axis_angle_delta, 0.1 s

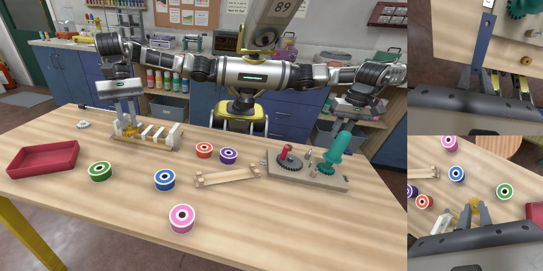R 466 -369 135, 37 25 -90, 55 -84 -1, 18. L 299 301 77, 0 0 -100, -14 -99 0, 21. Base. Camera 890 -120 411, -83 -7 -56, -12 99 5

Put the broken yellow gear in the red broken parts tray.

right position: 0.5 -5.4 0.0; rotation: -0.07 0.03 -1.00 5.0; gripper: 0.0
left position: 0.0 0.0 0.0; gripper: 0.0
